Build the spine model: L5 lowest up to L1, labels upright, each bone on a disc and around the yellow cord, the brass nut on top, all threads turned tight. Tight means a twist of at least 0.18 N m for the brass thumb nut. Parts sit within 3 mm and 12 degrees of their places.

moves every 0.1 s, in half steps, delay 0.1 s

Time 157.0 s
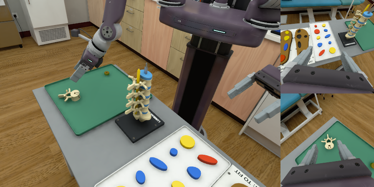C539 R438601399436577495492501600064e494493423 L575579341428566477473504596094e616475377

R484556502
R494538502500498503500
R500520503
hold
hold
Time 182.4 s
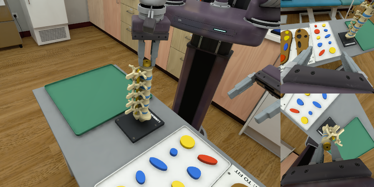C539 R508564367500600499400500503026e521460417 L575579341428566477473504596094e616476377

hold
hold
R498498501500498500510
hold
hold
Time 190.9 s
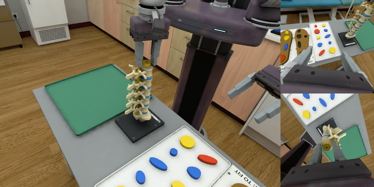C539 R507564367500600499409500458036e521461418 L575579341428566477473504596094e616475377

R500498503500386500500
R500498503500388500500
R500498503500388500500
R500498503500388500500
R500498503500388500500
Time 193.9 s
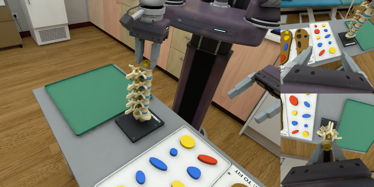C539 R508564367501600499412501547025e521462418 L575579341428566477473504596094e616475377

hold
R498500504498504501500
R498500504498538501500
R498500504500582500500
R500500503501608502500
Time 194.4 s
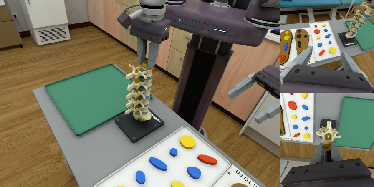C539 R508564367501600499423501564025e521461418 L575579341428566477473504596094e616475377

R500500503501612502500
R498500501500612500500
R498500501500612500500
R498500501500614500500
R498500501500612500500
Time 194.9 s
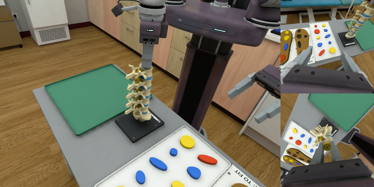C539 R508564367500600498516502599025e522461418 L575579341428566477473504596094e616476377

R498500501500614500500
R498500501500612500500
R498500501500614500500
R498500501500612500500
R498500501500612500500
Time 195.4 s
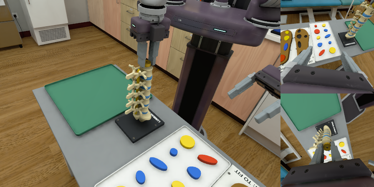C539 R508564367499600498593501536025e522461418 L575579341428566477473504596094e616476377

R498500501500614500500
R498500501500614500500
R498500501500614500500
R497500502500612500500
R496500501500612500500
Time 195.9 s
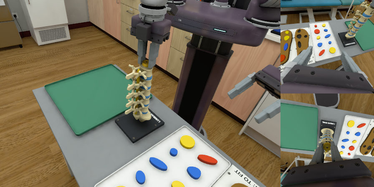C539 R508564367499600499578500437025e522462418 L575579341428566477473504596094e616476377

R497500502500612500500
R497500502500612500500
R497500502498612501500
R497500502498614501500
R497500502498612501500
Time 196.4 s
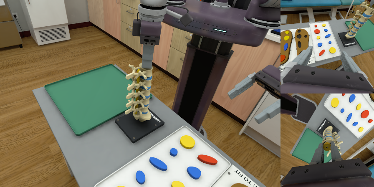C539 R508564367500600500475500403025e522462418 L575579340428566477473504596094e616476377

R497500502498612501500
R497500502498614501500
R497500502498614501500
R497500502498614501500
R497500502501610502500
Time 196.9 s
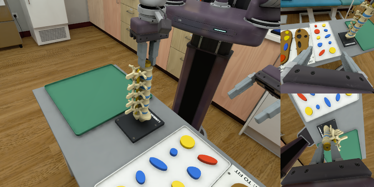C539 R508564367501600499404500473025e521462418 L575579341428566477473504596094e616475377

R497500502501574502500
R497500502501530502500
hold
hold
R500498503500500500500
hold
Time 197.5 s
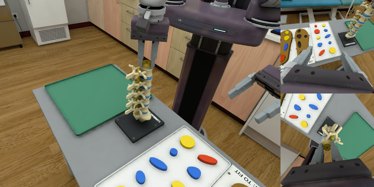C539 R508564367501600500400501507025e521462418 L575579341428566477473504596094e616476377

hold
hold
R500498503500500500511
hold
R500498503500498500500
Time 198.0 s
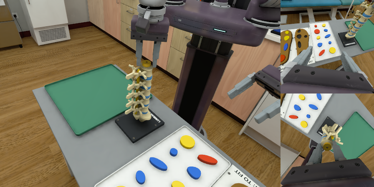C539 R508564367501600500400501507036e522462418 L575579341428566477473504596094e616475377

R500498503498470501500
R498500504498426501500
R498500504500396500500
R500498503500390500500
R498498501500388500500
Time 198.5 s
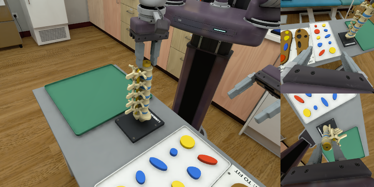C539 R507564367500600500412500453036e522462418 L575579341428566477473504596094e616475377

R500498503500386500500
R500498503500388500500
R500498503500388500500
R500500503500386500500
R500500503500386500500
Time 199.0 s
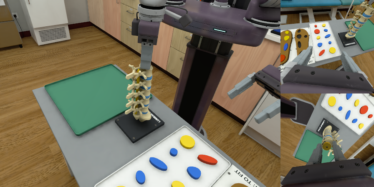C539 R507564367499600499507499400036e522462418 L575579341428566477473504596094e616475377

R500498503502388499500
R500498503502390499500
R500498503500388500500
R500498503500386500500
R501498504500386500500
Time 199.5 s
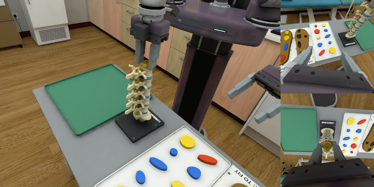C539 R507564367499600499590500456036e522462419 L575579341428566477473504596094e616475377

R501500504500388500500
R500500503500388500500
R501498502500388500500
R501498502500388500500
R500498503500388500500
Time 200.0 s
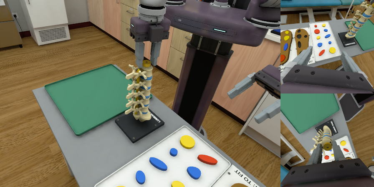C539 R507564367500600499583501555036e522462419 L575579341428566477473504596094e616475377

R500498503500388500500
R500498503500386500500
R500498503500386500500
R500498503500388500500
R500500503500388500500
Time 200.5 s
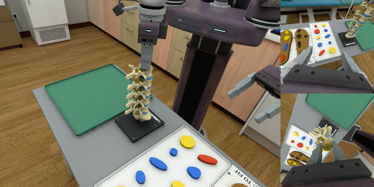C539 R507564367500600499504501600036e522462419 L575579341428566477473504596094e616475377

R500500503500388500500
R500498503499386498500
R500498503499386498500
R500498503500418500500
R500498503500462500500
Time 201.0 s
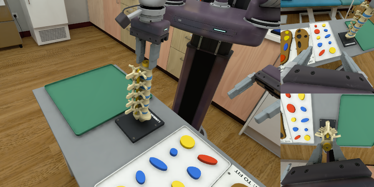C539 R507564367500600500414501552036e522462418 L575579341428566477473504596094e616475377

hold
hold
R500498503498500501484
hold
R500498503500500500500
